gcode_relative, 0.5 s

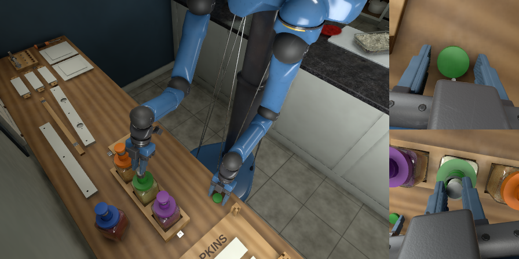R 649 63 1119, 32 12 -94, 33 -94 0, 23. L 428 283 877, 34 7 -94, 20 -98 0, 62. Base. Camera 808 523 1913, -43 -45 -78, -73 68 1

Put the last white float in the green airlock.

T1 G91 G1 X0.0 Y0.1 Z-0.5 A0.0 B0.0 C0.0 S38.3
T2 G91 G1 X-0.5 Y-0.7 Z-0.4 A0.0 B-0.1 C0.1 S29.8
